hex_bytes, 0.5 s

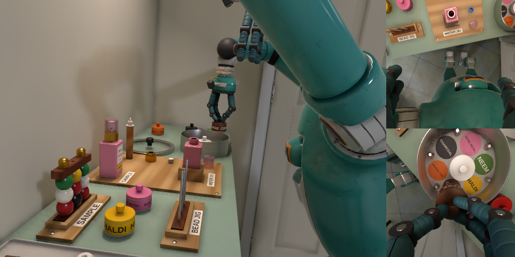R 111 174 956, 0 100 0, -76 0 65, 4, tips 0 -10 145, 12 12 146, -12 9 146. L 131 -28 637, 0 100 0, 35 0 93, 126, tips 0 75 145, 12 -74 147, -12 -74 147. Base. Camera 1154, 2 22 97, 100 -8 0

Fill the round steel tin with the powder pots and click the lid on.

7FE7FD91C800800800FFF800800800800800800800800800800800800800800800000800800800800800800800800800800800800
